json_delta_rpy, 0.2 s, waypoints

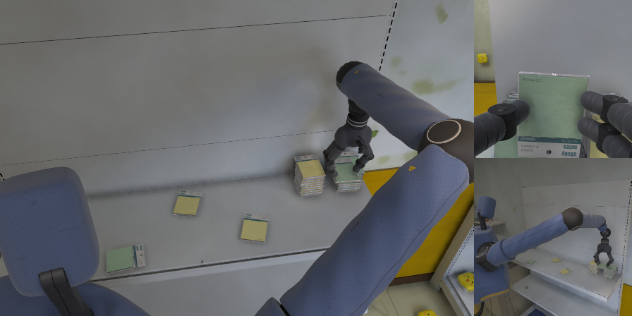R 901 -314 142, -1 0 -100, -44 90 1, 52, tips 0 -36 176, 15 38 178, -15 38 178. Base. Camera -138 -337 1082, 69 26 -67, 35 -94 -1

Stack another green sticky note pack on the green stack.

{"arm": {"position": {"x": 42.5, "y": -5.5, "z": -5.1}, "rotation": {"roll": -0.6, "pitch": -0.5, "yaw": -0.7}, "grip": 0.25, "thumb": {"thumb_x": 0.0, "thumb_y": 8.4, "thumb_z": -2.0}, "index": {"index_x": 0.0, "index_y": -6.2, "index_z": -1.0}, "middle": {"middle_x": 0.0, "middle_y": -6.2, "middle_z": -1.0}}, "base": {"forward": 0.0, "left": -0.1, "turn_left": 0.0}}
